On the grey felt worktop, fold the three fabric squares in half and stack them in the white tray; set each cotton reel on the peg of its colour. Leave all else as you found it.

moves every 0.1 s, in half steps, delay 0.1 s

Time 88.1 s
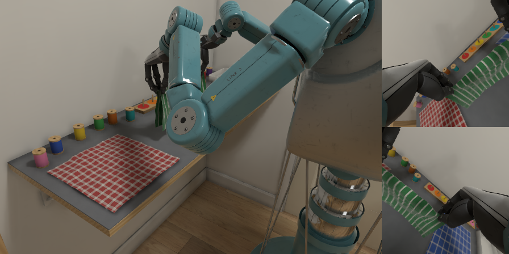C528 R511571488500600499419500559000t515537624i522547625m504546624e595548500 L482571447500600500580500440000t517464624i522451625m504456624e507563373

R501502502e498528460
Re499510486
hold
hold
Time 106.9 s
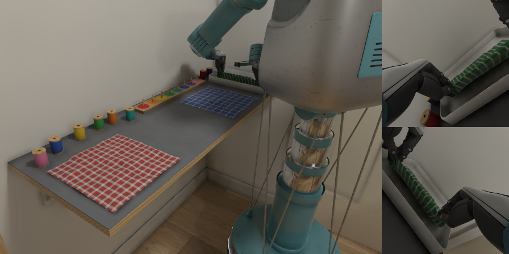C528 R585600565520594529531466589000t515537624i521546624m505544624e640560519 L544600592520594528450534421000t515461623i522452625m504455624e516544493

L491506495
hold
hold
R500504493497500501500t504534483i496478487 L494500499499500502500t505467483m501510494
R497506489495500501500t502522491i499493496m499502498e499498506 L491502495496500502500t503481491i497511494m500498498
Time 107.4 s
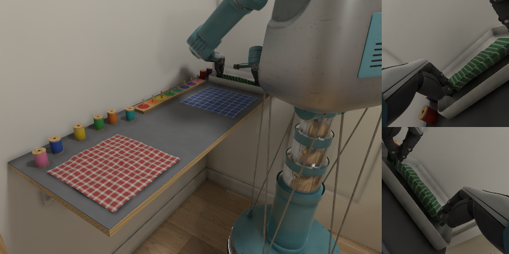C528 R584601564519594529531466589000t515537624i521546624m505544624e640559520 L543601591519594528450534421000t515461623i522452625m504455624e516544492

R496506491493500503500t500495500i501518503m499526503e502496513 L490502497495500504500t501510501i500485502m500476502
R500504496492500505500t500473501i502536502m499536502e504496512 L491500499494500506500t500531502i500468501m499463503
R500498496492500505500t499466501i500535500m500532501 L496496500491500506500t501535501i502468500m501468501
R498492499492500505500i498524499m501517499 L502494497491500504500t500526500i501477499m501483499
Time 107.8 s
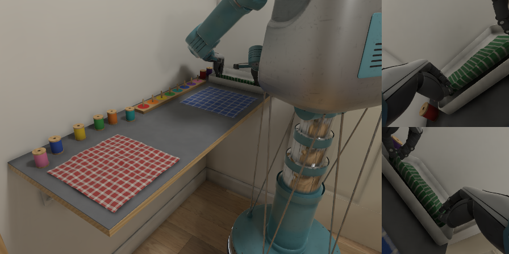C528 R584602562517596524532471590028t516527625i523568627m504571627e641559522 L542601591516596524449529419030t515475625i521432627m504429627e514542493

R498490499492500505500i498511498m500510499 L499490497493500503500i500488498m500491498
R497486498495500504500i498503499 L498484499495500504500t500505499i500495499
R498478496496500502500t500496500 L499478497496500502500t500502500
R498472496496500502500 L499472497496500502500t500499500
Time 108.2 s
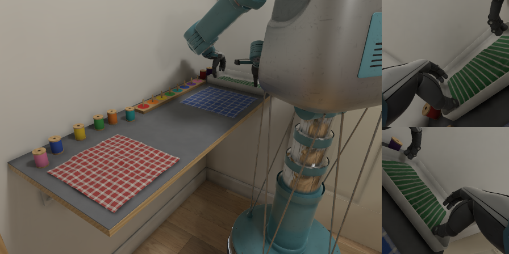C528 R583599562514597520533476591063t515507624i521585625m504585625e641559522 L542599590513597520448524418063t515493624i521415625m504415625e512540493

R498466496496500502500t500501500 L498466496496500502500
R496462495496500502500 L499462495496500502500
R494462494493500503500t500503500e491506483 L494462494495500504500
R494466494493500503500e488512465 L496464495492500505500
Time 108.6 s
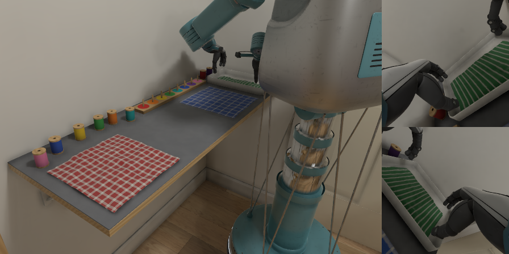C528 R583592561512598517534480592064t515507624i521585625m504586625e640559522 L541591589511598517448520417063t515492624i521414625m504415625e508537493

R498480496496500502500e492508474 L498478496
hold
hold
hold
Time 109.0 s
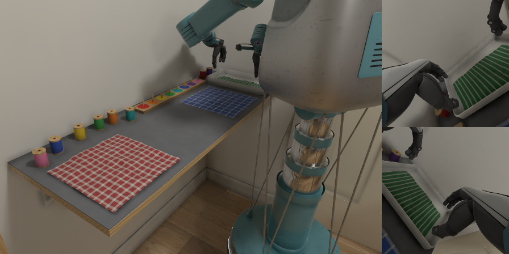C528 R582588560510598514534483593063t515508624i521585625m504586625e639560519 L540587588510599514448517417063t515492624i521414625m504415625e507535493

R499498497500496500500 L496500491500496500500
R499496495500492500500 L491500480498492499500
R498496492498490499500e510500511 L486498473498490499500
R496496491497488501500 L485496470498486499500
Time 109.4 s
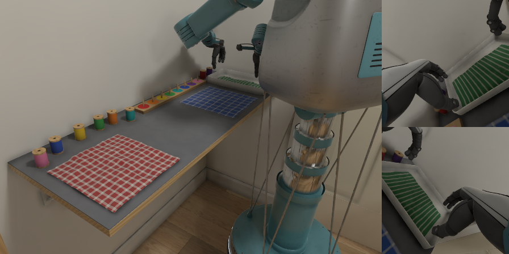C528 R582588559510598514529484594063t515508624i521585625m504586625e641560520 L539587585509599514452517414063t515492624i521414625m504415625e504536489

R496496491497488501500 L483496466498484499500
R495496490498486499500 L481496463497484501500
R493496489498484499500 L479498457497482501500
R493496489497482501500 L477496456498480499500
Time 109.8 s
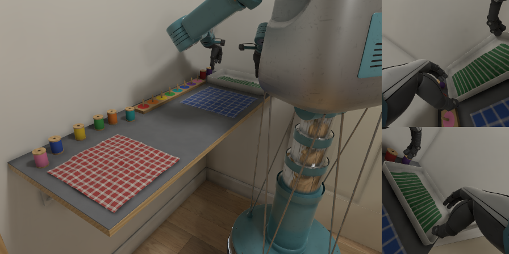C528 R580587557509599514519485597063t515508624i521585625m504586625e643560520 L535587576507599513463515408063t515492624i521414625m504415625e498537481

R493496489497480501500 L478496452498478499500
R491496488497480501500 L478498447496476500500
R487498487496478500500 L478496444496474500500
R487498487496478500500 L477498442496474500500
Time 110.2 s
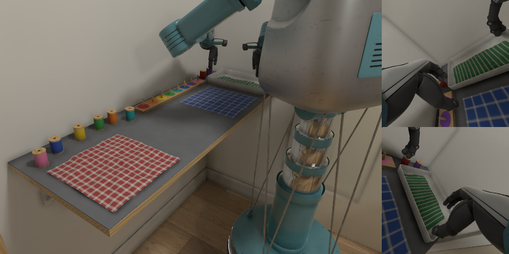C528 R579586554506599513506487599063t515508624i521585625m504586625e645560521 L530586567506599513478514403063t515492624i521414625m504415625e495539472

R486498489497476501500 L476498439496472500500
R484498488497476501500 L479500438496472500500
R483500490496474500500 L482500438496470500500
R480502490496474500500e507492519 L483502436496470500500
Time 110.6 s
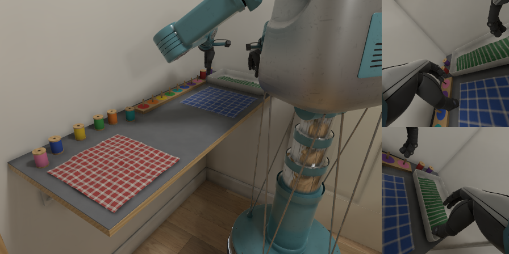C528 R575586551504599511488490599063t515508624i521585625m504586625e647560522 L525585553504599511499511401063t515492624i521414625m504415625e491540460

R479502492496474500500 L483504436496470500500
R481504493496476500500 L486504442497472501500
R489502496497484501500 L491502464498482499500
R497500498
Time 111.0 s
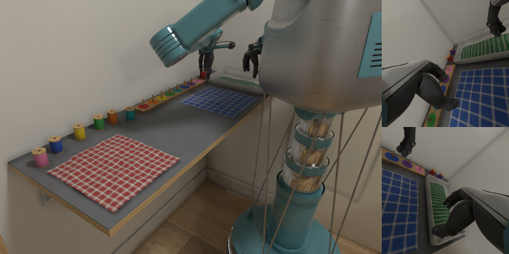C528 R571586550503600509470493595063t515508624i521585625m504586625e648559525 L522586540502600510520509402063t515492624i521414625m504415625e491540448

L500500500
hold
R498502499500498500500 L500502496499498502500
R489504498498488499500 L497504475497486501500
